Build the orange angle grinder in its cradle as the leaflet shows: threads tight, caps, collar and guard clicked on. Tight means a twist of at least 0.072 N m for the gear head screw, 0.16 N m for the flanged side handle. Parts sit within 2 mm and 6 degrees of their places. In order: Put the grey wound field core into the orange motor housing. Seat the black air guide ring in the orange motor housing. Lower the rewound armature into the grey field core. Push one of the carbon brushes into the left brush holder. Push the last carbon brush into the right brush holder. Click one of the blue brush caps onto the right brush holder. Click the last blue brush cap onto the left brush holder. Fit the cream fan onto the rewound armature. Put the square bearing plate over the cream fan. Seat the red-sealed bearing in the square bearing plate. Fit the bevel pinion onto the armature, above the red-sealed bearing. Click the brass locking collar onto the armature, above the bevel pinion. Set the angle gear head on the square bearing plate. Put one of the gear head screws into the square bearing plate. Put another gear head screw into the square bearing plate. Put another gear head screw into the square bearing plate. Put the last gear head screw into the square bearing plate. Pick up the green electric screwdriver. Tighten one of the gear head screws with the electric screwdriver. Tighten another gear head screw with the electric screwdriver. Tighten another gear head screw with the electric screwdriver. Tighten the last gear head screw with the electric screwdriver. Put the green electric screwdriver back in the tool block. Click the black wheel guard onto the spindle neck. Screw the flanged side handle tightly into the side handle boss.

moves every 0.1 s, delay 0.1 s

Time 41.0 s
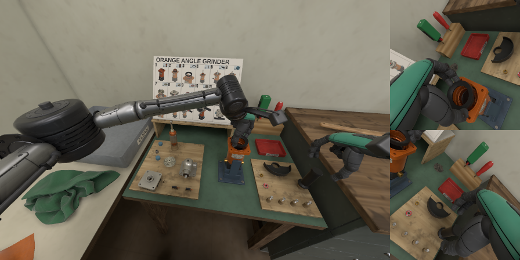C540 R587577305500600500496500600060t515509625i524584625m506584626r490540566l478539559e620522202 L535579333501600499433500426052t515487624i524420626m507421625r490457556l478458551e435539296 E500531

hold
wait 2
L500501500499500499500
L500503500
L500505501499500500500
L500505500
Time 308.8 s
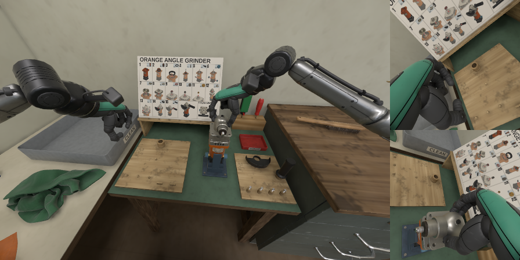C540 R518564341499600499423499564039t515520624i523574625m506574625r490543556l478542551e600545277 L439568328501600500492501400015t517474606i517431607m506456574r490460566l479461559e374546251 E500531

R500504499
R500504499
R500504499
R500504500
R500504500
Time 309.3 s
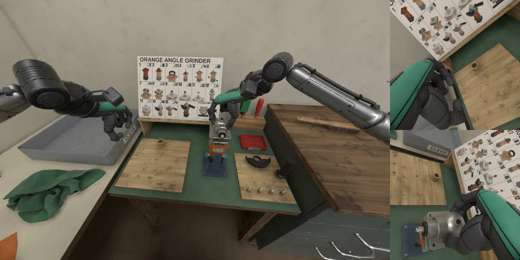C540 R518567341499600499423499564039t515520624i523574625m506574625r490543556l478542551e600546276 L439568328501600500492501400015t517474606i517431607m506456574r490460566l479461559e374546251 E500531

R500503500
R500503499
R500503499
R500503500
R500502500
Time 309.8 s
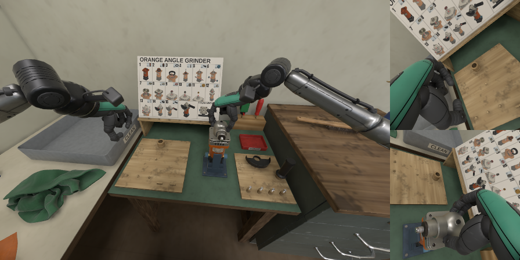C540 R518569341499600499423499564039t515520624i523574625m506574625r490543556l478542551e600547276 L439568328501600501492501400015t517474606i517431607m506456574r490460566l479461559e374546251 E500531

R500502499
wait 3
R500501500t502526493i499486497m500487496
Rt500509498i500495499m500496499
Rt500499500i500501500m500501500
Rt500499500i499501500m500501500
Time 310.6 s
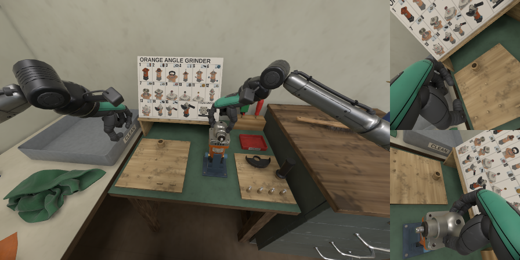C540 R518570341499600500423499564040t515519624i524575625m506574625r490543556l478542551e601548276 L439568328501600501492501400015t517474606i517431607m506456574r490460566l479461559e374546252 E500531

Rt500499500i499502500m500502500
Rt500499500i500502500m500502500
Rt501494500i500506500m500505500r500499501l500499501
Rt501488500i500510500m500510500r500497503l500500503
Rt500490500r500498506l500499504
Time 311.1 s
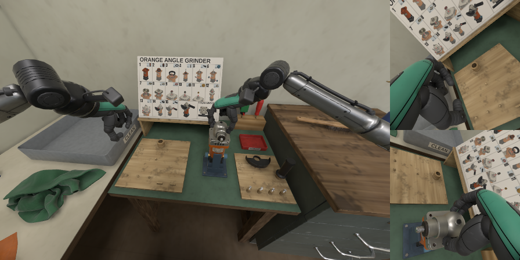C540 R518571341499600499423499564048t515515624i523579625m506578625r490542556l478542551e600548276 L439568328501600501492501400015t517474606i517431607m506456574r490460566l479461559e374546251 E500531

Rt500495500i500504500r500499504
Rt500499500r500500503l501498504
Rt500501500r500500502
Rr500500502l501499503
Rr500500502
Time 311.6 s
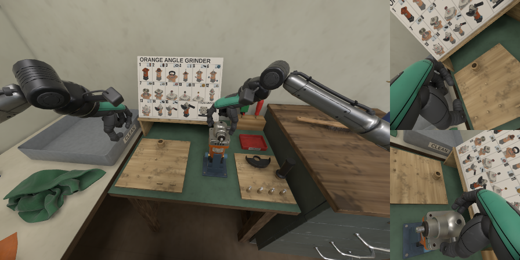C540 R518571341499600499423499564065t515507624i523587625m506586625r490540563l479539558e601548276 L439568328501600501492501400015t517474606i517431607m506456574r490460566l479461559e374546251 E500531

R500498499r500500502l500500502
R500490499r500500502l500500501
R500481500
R500479500
R500482500
R500490500
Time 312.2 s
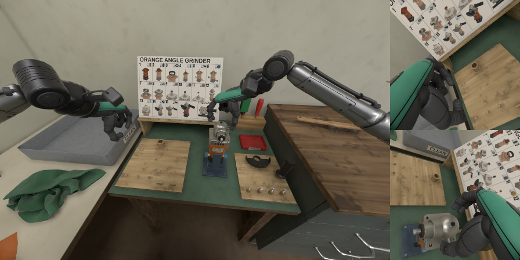C540 R518564341499600500423499564065t515507624i523587625m506586625r490540566l479539560e600546277 L439568328501600501492501400015t517474606i517431607m506456574r490460566l479461559e374546252 E500531

R500496500
hold
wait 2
Rt500498501i499503501m499495499
Rt500492501i497509501m499479490
Rt500486500i494514500m499464472
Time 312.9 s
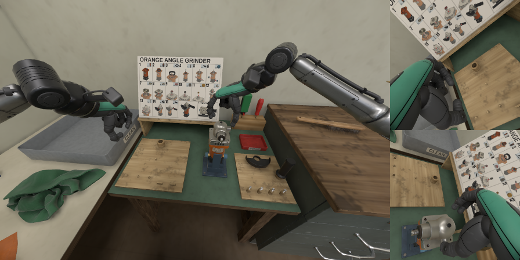C540 R518562341499600499423499564065t515506624i523588626m506585625r490540566l479539560e599545278 L439568328501600501492501400015t517474606i517431607m506456574r490460566l479461559e374546251 E500531

Rt500485498i494514497m500466461
Rt500489498i495509498m502481463
hold
hold
Rm500500497
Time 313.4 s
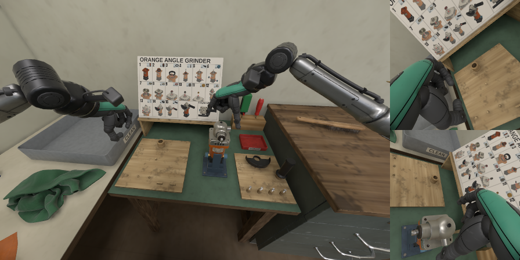C540 R518562341499600499423499564072t515488623i516605624m506544577r490540566l479539560e599545278 L439568328501600501492501400015t517474606i517431607m506456574r490460566l479461559e374546251 E500531

hold
hold
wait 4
R505491494501498500500
R511484488502497500500t500508502i500491502
R516485484502496500500t500513502i500485502
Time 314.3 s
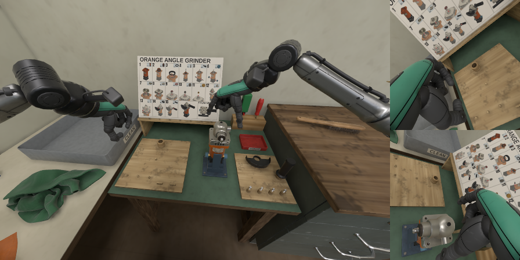C540 R519559339499600501422499562072t515488623i515605624m506544575r490540566l479539560e600544277 L439568328501600500492501400015t517474606i517431607m506456574r490460566l479461559e374546251 E500531

R519491481502495500500t500515501i500484501e518494482
R520499479502495500500t500511500i500488500
R520505479502495500500t500509500i500488500
R520510479501495500500t500511500i500488500
R519512481501496500500t500511500i500488500
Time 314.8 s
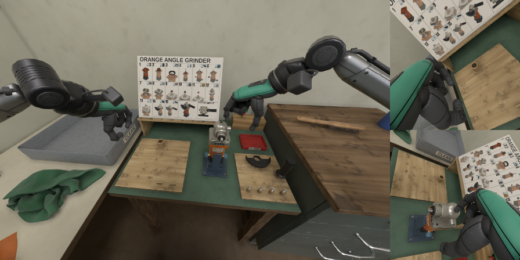C540 R530558329499600505417496555041t515507625i515582625m506544575r490540566l479539560e610543266 L439568328501600501491501400015t517474606i517431607m506456574r490460566l479461559e374546251 E500531

R518515482502496499500t500509500i500488500
R516517483502496499500t500509500i500488500
R515520484502495500500t500509500i500495500
R514522485502495500500t500510500i500495500
R514523486502496499500t500503499i500494499
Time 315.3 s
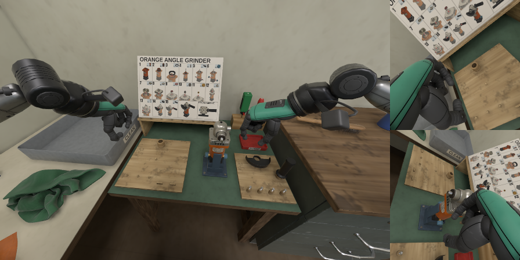C540 R539567320499600509413494548017t515523625i515566626m506544574r490540566l479539560e619542251 L439568328501600501492501400015t517474606i517431607m506456574r490460566l479461559e374546251 E500531

R513524487501496499500t501513496i502483495m500500498r500501498l500500498
R511525489501496500500t500504500i499500500m500499500r500500501l501500500
R509526490502495500500t501509498i501495498m500500499r500500499l500500499
R509527491502495499500t500496501i499509502m500500501r500500501l500500501
R508527492502496499500t499497501
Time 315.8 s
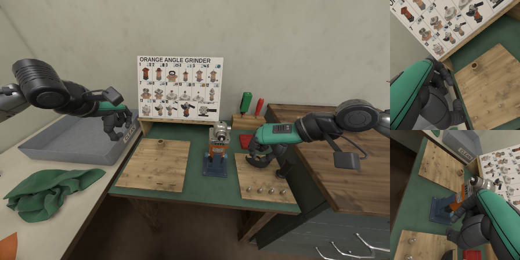C540 R545581314499599512409494540001t516534623i516557623m506544574r490540565l479539559e623539238 L439568328501600501492501400015t517474606i517431607m506456574r490460566l479461559e374546251 E500531

R506528492502496500500
R506528494502496500500
R505529495502496499500
R504529496503496499500
R502529497503495499500
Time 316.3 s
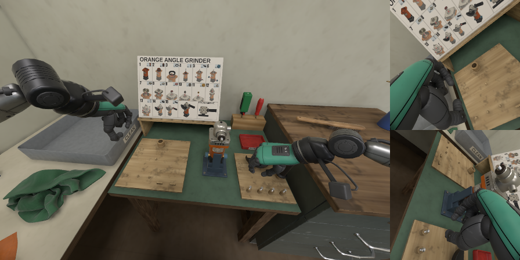C540 R548597311499599516406494533010t515529624i516564625m506544574r490540566l478539559e624538233 L439568328501600501492501400015t517474606i517431607m506456574r490460566l479461559e374546252 E500531

R502528497502496499500
R501525498502497500500
R501521499501497500500
R500516499
R500512500
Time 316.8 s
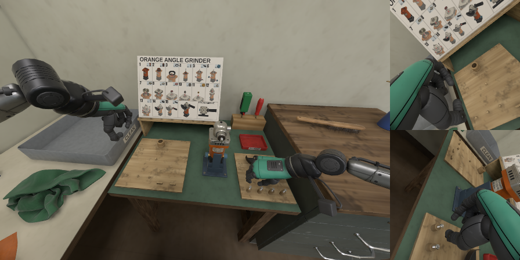C540 R549611310499598519404494526010t515529624i516564625m506544574r490540566l478539559e623541234 L439568328501600501492501400015t517474606i517431607m506456574r490460566l479461559e374546252 E500531

R500507500
hold
hold
hold
R498504501501500499500
R496509502
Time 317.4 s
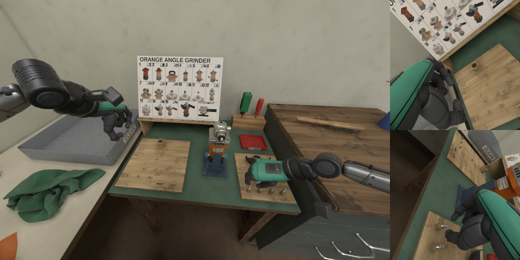C540 R549613310499598519404494527010t515529624i516564625m506544574r490540566l478539559e623542234 L439568328501600501492501400015t517474606i517431607m506456574r490460566l479461559e374546252 E500531

R497511502
R499510501
R500507500
hold
hold
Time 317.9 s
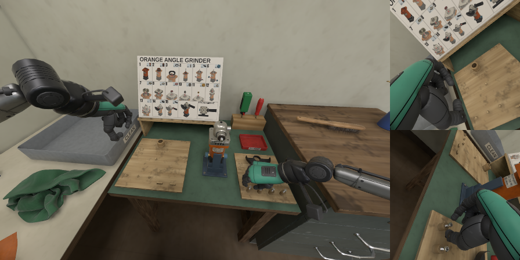C540 R548618311500598520404494526010t515529624i516564625m506544574r490540566l478539559e622545236 L439568328501600501492501400015t517474606i517431607m506456574r490460566l479461559e374546251 E500531

Rt501503500i500499500
Rt500506500i500497500
Ri500497500
Rt500504500i500496500
Ri500496500
Rt500503499i500498499m500500499
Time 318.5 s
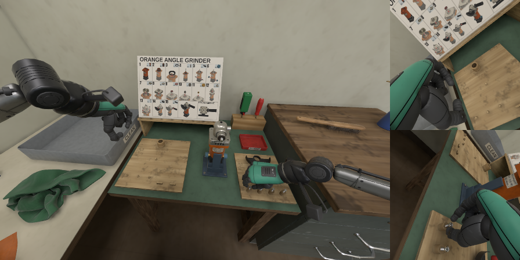C540 R548618311500598520404494526002t515535624i516561625m506544574r490540566l478539559e622545236 L439568328501600501492501400015t517474606i517431607m506456574r490460566l479461559e374546251 E500531

Rt500503499i500498499m500500498r500500498l501500499
Rt500501500m499500500r500500501l501500500
Rt500501500i500498500m500500499r500500499l500500499
Rm500500498r500500499l500500499
Rr500500498l500500498
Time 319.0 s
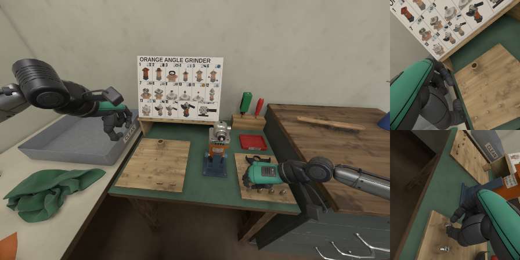C540 R548618311500598520404494526000t515536624i516558625m506544574r490540565l479539559e622545236 L439568328501600501492501400015t517474606i517431607m506456574r490460566l479461559e374546252 E500531

Rt500502499m500500498r500500498
hold
R500498499l500501499
R500489499
R500480500
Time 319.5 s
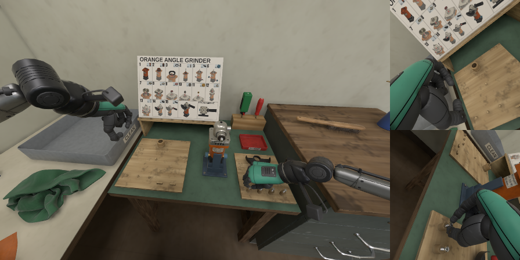C540 R548617311500598520404494526000t515537624i516558625m506544571r490540563l479539557e622545236 L439568328501600501492501400015t517474606i517431607m506456574r490460566l479461559e374546251 E500531

R500474501500503500500
R498470501500507501500
R496466502499512501500
R494461503499515501500
R492457505499516501500
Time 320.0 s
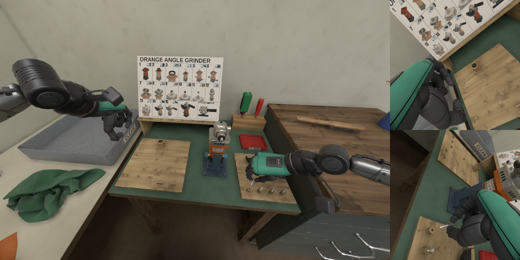C540 R546601311501598519408493539000t515537624i516558625m506544571r490540563l479540556e624539233 L439568328501600501492501400015t517474606i517431607m506456574r490460566l479461559e374546252 E500531

R489455507498517501500
R485455509498518501500
R483456510499518500500e495507525
R481458512499518500500
R479459513500518500500
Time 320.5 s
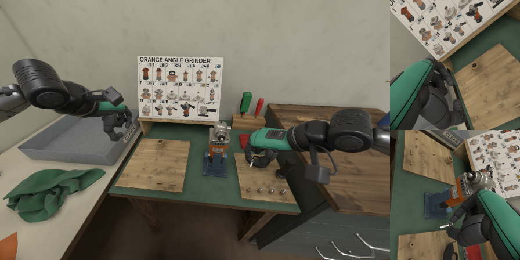C540 R540577315506599516425493566000t515537624i516558625m506544571r490540563l479540556e621541243 L439568328501600501492501400015t517474606i517431607m506456574r490460566l479461559e374546252 E500531

R477461514500519500500
R475461515500519500500
R472464517500518500500e467498557
R469468518500518500500
R467476520500518499500
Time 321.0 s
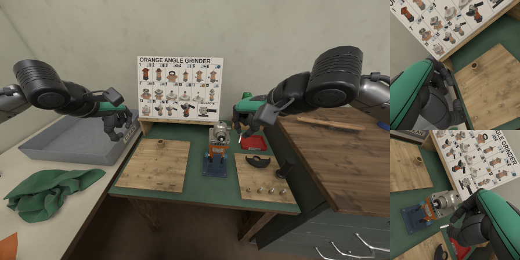C540 R528558322509599513449493586000t515537624i516558625m506544571r490540563l479540556e610544266 L439568328501600501492501400015t517474606i517431607m506456574r490460566l479461559e374546252 E500531

R465485521501518499500
R469503519501517499500
R475519515501516499500
R484528510501514499500
R492529505501512499500
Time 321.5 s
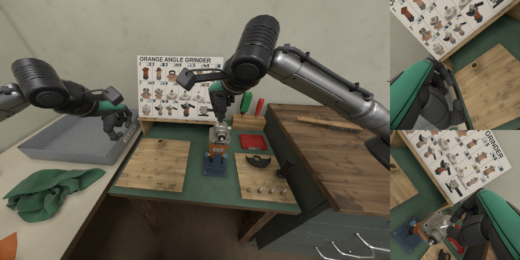C540 R512555332514599510479493598000t515537624i516558625m506544571r490540563l479540556e589540286 L439568328501600501492501400015t517474606i517431607m506456574r490460566l479461559e374546252 E500531

R497525502501507500500
R499518500501503500500
R501510499
R501503500500500500500
R500501500
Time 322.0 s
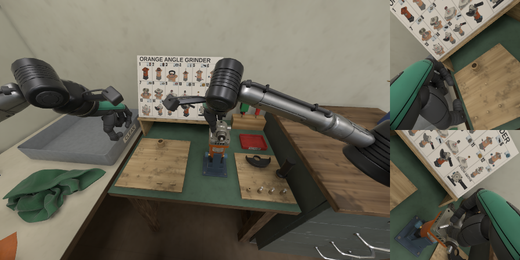C540 R509566334516598509491492599000t515537624i516558625m506544571r490540563l479540556e585545288 L439568328501600501492501400015t517474606i517431607m506456574r490460566l479461559e374546251 E500531

Re501496500
hold
hold
hold
R501501499
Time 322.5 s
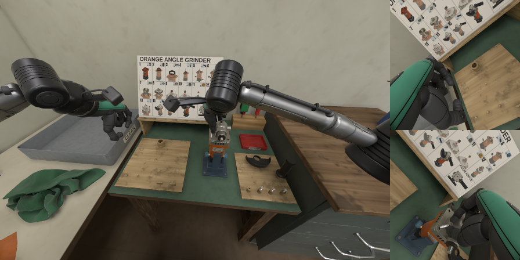C540 R509566334516598509491492599000t515537624i516558625m506544571r490540563l479540556e585544287 L439568328501600501492501400015t517474606i517431607m506456574r490460566l479461559e374546251 E500531

R502503499
R501505499
R500505500
R500504500
R500504500
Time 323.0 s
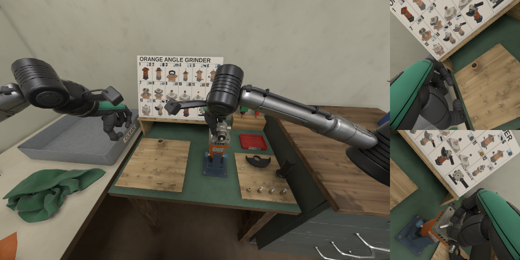C540 R510568334516598509491492599000t515537624i516558625m506544571r490540563l479540556e586545287 L439568328501600501492501400015t517474606i517431607m506456574r490460566l479461559e374546251 E500531

R500504499
hold
R500501500
Rt501502500
hold
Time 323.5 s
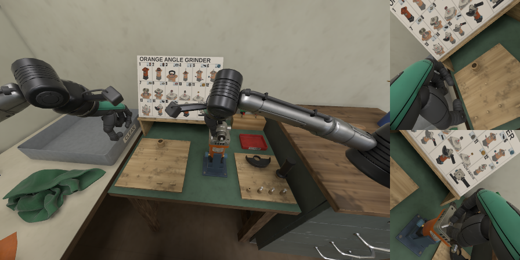C540 R510570334516598509491492599000t515537624i516558625m506544571r490540563l479540556e586546287 L439568328501600501492501400015t517474606i517431607m506456574r490460566l479461559e374546251 E500531

hold
Rt500501500i500499500
Rt499500500i500499500
Rt500499500i500501500
Rt500498500i500502500
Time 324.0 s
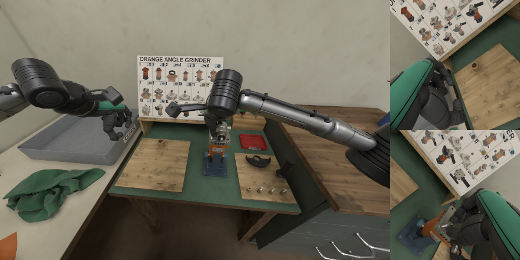C540 R510570334516598509491492599000t515536624i516558625m506544571r490540563l479540556e586546287 L439568328501600501492501400015t517474606i517431607m506456574r490460566l479461559e374546251 E500531

hold
Rt500498500i500502500
Rt500498500m500500502r500500502l500500501
Rt500498500i499502500l500500502
Rm500500502r500500502
Rt500499500m500500502r500500502
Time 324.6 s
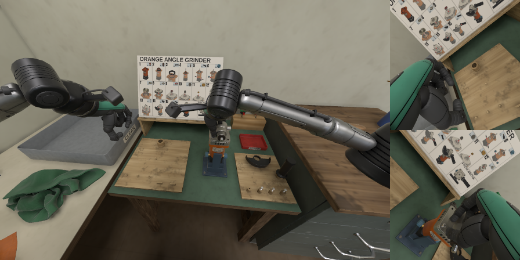C540 R510570334516598509491492599005t515533624i516561625m506544573r490540564l478540558e586546287 L439568328501600501492501400015t517474606i517431607m506456574r490460566l479461559e374546251 E500531

Rl500499501
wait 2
R499490499
R500480497
R505473495499499502500
R514474492499498504500t500498500i500502500
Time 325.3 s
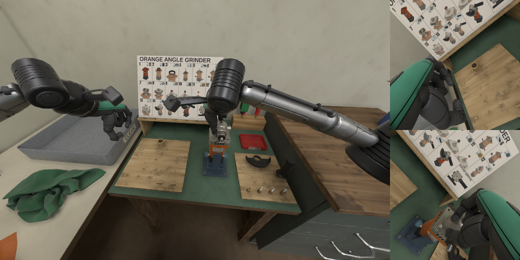C540 R510563332514599509491493599006t515532624i515562625m506544574r490540566l478539559e586543287 L439568328501600501492501400015t517474606i517431607m506456574r490460566l479461559e374546251 E500531

R530489485498497506500
R543507479498497508500t500498500
R548522477498496508500e556510446
R546532478497496508500e555504435
R543538479497496509500
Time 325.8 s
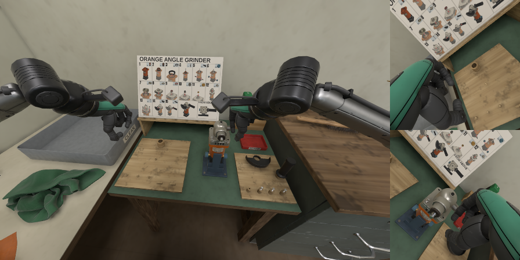C540 R528566324502600507486494599009t515530624i515563625m506544574r490540566l478539559e605546272 L439568328501600501491501400015t517474606i517431607m506456574r490460566l479461559e373546251 E500531

R541541479498496509500
R540544480498496509500
R538545481498496509500
R536547483499496509500
R533547485499496509500
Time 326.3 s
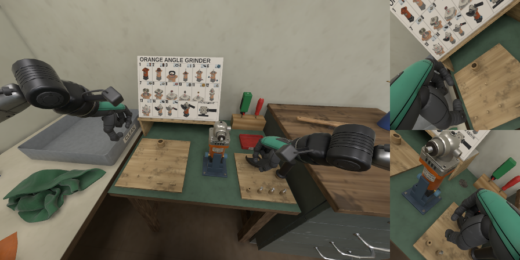C540 R549590313486599502479495598009t515530624i515563625m506544574r490540566l478539559e623537233 L439568328501600501491501400015t517474606i517431607m506456574r490460566l479461559e374546252 E500531

R526545488499497508500
R519540492499498506500
R510531496500499504500
R504522498500499502500
R501511499
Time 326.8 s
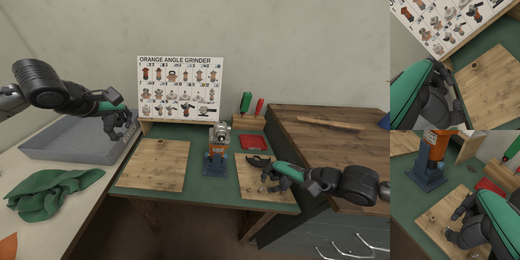C540 R559611308475597500475493597009t515530624i515563625m506544574r490540566l478539559e624530223 L439568328501600501492501400015t517474606i517431607m506456574r490460566l479461559e374546251 E500531

hold
hold
R499505504500500501500
R498510507
R499512505501501501500
